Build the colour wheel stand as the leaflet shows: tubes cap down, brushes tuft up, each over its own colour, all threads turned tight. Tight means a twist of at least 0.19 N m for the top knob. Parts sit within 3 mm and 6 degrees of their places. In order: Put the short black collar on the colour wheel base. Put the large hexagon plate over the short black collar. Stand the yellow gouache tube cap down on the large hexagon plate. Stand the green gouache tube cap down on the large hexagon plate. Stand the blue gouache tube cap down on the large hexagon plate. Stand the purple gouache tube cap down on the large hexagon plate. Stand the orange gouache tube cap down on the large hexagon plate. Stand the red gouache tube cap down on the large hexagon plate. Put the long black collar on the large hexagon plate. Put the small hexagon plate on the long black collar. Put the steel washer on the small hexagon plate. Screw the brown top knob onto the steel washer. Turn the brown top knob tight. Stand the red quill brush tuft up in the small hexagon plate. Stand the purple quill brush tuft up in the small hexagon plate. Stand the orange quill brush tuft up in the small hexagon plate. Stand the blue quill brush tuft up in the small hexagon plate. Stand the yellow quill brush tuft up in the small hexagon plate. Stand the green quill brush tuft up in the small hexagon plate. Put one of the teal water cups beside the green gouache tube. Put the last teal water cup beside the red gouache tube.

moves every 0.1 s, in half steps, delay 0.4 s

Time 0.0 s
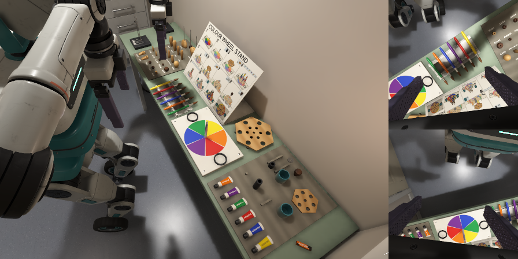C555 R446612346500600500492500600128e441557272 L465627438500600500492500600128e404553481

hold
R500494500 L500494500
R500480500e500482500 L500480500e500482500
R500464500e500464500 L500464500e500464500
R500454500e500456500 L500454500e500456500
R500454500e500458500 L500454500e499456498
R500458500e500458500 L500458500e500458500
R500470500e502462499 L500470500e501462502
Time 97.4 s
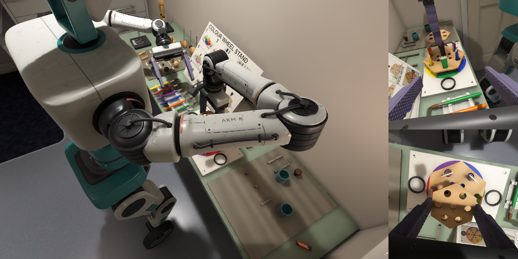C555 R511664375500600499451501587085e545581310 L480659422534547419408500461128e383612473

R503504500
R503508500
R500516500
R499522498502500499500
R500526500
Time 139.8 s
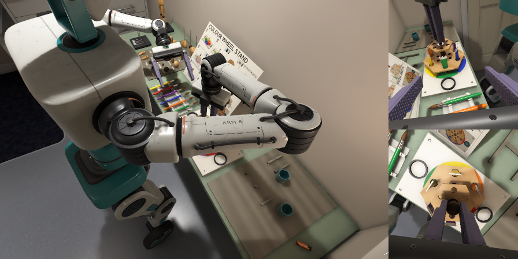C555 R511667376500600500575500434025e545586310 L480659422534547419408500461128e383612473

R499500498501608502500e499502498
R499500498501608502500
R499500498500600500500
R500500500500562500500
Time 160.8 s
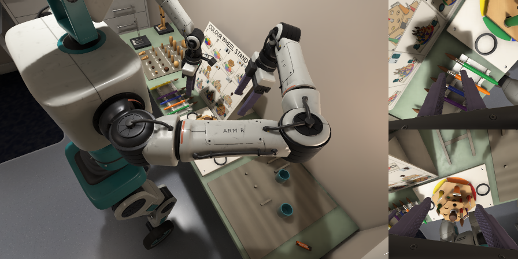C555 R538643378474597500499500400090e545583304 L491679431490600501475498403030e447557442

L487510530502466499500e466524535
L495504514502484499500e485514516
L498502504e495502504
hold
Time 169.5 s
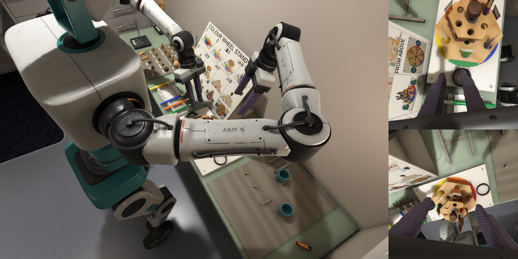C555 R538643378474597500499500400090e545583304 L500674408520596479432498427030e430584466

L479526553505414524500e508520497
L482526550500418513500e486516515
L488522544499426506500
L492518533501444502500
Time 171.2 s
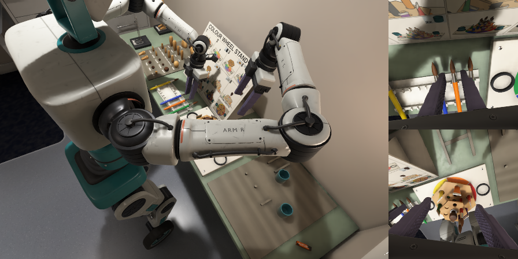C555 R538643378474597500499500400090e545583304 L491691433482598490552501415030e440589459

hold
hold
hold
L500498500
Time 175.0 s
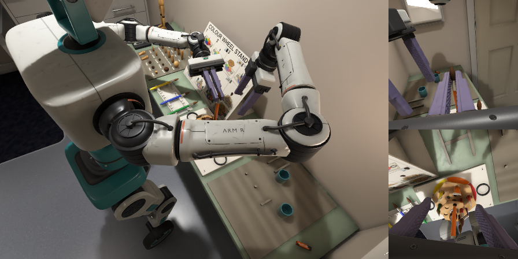C555 R538643378474597500499500400090e545583304 L519633374530521407405500470010e427622460

L500534500
L500544500
L500554500
L500560500
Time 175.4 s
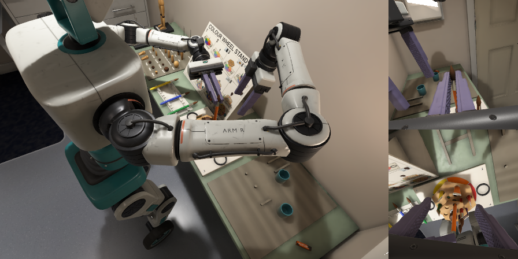C555 R538643378474597500499500400090e545583304 L518637374530520407405500470010e426625459

L500562500
L500556500
L500538500
L500522500
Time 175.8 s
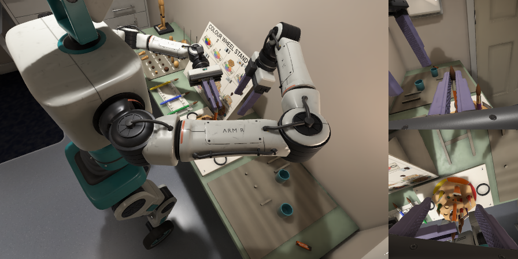C555 R538643378474597500499500400090e545583304 L518646374530520407405500470010e426629456

L500510500
hold
hold
L500500500500500500510
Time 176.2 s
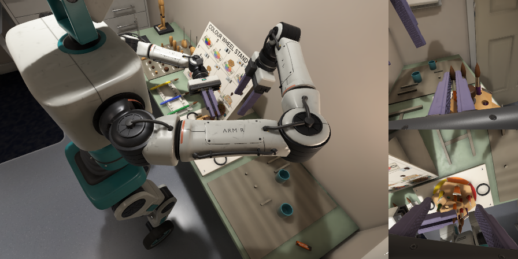C555 R538643378474597500499500400090e545583304 L518658374530520407405500470010e426634453

hold
hold
hold
L499500506
L497498512e496490508
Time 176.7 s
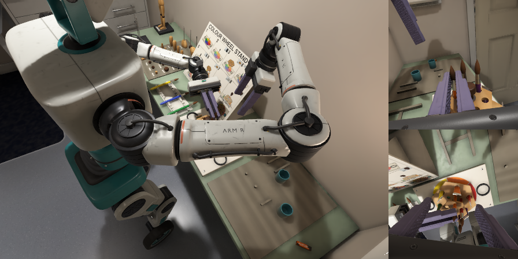C555 R538643378474597500499500400090e545583304 L518659374530520407405500470010e426635452

L492496526503500500500
L485496544507500502500
L478504558519500506500
L474516566536498511500
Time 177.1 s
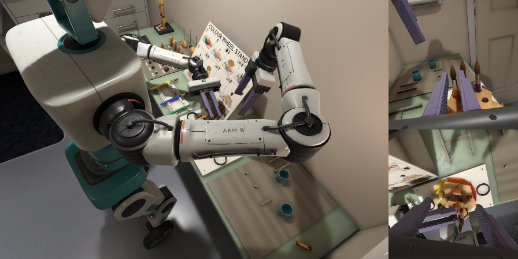C555 R538643378474597500499500400090e545583304 L518659374530520407405500470020e425635452

L472528570551490519510
L472538573563480528500
L472540573564470532500
L476538568559458533500
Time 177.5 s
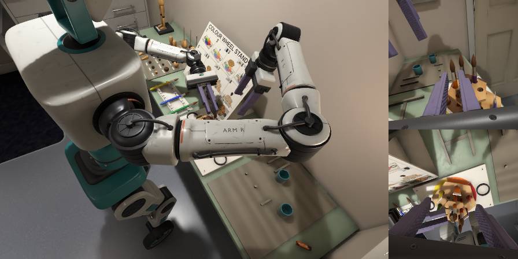C555 R538643378474597500499500400090e545583304 L515659383529528408405500469020e422630458

L476534565555450537500
L474530566548442542500
L470530567544438547500
L466528565540436550500
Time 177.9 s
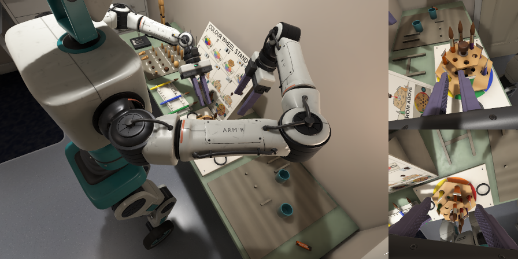C555 R538643378474596500499500400090e545583304 L509666399531568434410498455020e418609469

L463524565532434553500
L461524561523432555500
L460524557516428548500
L459526555507424537500e516512488
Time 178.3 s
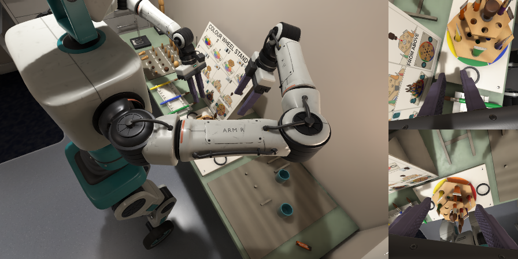C555 R538643378474597500499500400090e545583304 L503674413524595478437498422030e427589468

L462526556502422523500e489512508
L468526554500424510500
L474522546500434503500
L482516533500454500500
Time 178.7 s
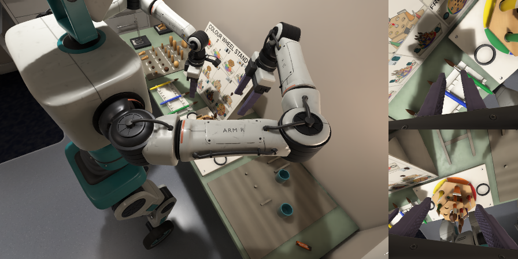C555 R538643378474597500499500400090e545583304 L495679427490599500486499401030e439587460

L493510520500472500500
L498504507
hold
L500500500
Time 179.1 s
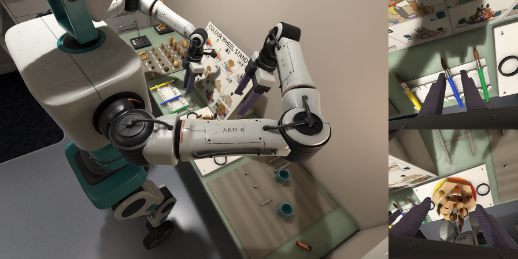C555 R538643378474597500499500400090e545583304 L487684439481598491541500409030e434590464

hold
L500506500
L500516500
L498530501
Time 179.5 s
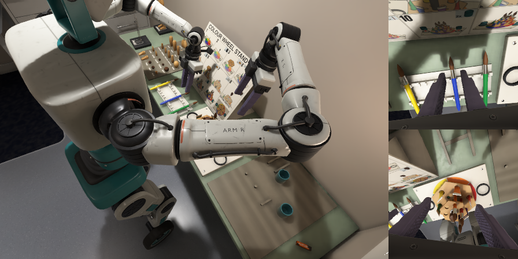C555 R538643378474597500499500400090e545583304 L486686441482598489552500415030e431590466

L498542501
L498544501
L498532501
L500516500500500500470
hold
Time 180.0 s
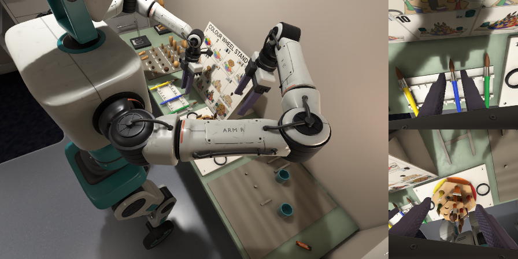C555 R538643378474597500499500400090e545583304 L486689441482598489552500415030e432592465

hold
hold
hold
hold
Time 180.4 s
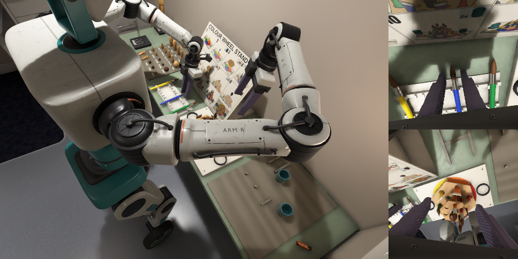C555 R538643378474597500499500400090e545583304 L486696442482598489552500415030e433596464

L501496502
L500486500
L500474497500502500500
L501456492500512500500
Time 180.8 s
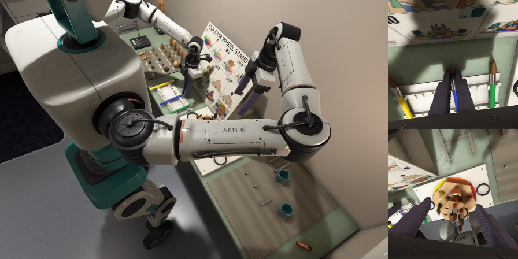C555 R538643378474597500499500400090e545583304 L486696442482598489552500415010e433596464

L505442479500526500500
L509432461501546502500
L512430446502566499500
L518430437500582493500e526452478
